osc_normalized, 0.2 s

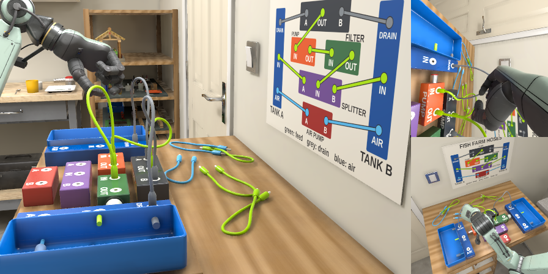R 549 197 208, 43 -53 -73, 78 63 0, 6, tips 22 38 128, 24 74 131, 8 52 90, -14 49 79. Base. Camera 532 -836 371, 22 94 -25, 97 -23 0

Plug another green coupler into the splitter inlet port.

[0.234, -0.036, 0.146, 0.211, 0.101, -0.067, 0.90, 0.000, 0.000, 0.000, 0.000, 0.000, 0.000, 0.000, 0.000, 0.000, 0.000, 0.000, 0.000, 0.000, 0.000, 0.000]
